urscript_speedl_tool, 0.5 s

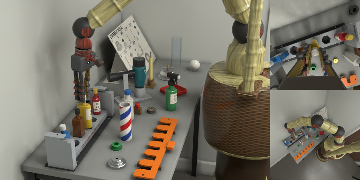R -219 696 1462, -8 100 4, 55 1 84, 22. Camera 874, -1 42 91, 100 2 0

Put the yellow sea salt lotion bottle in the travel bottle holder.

speedl(in_tool([-0.002, 0.000, 0.024, 0.00, 0.00, 0.00]), a=5)
rq_move(255)
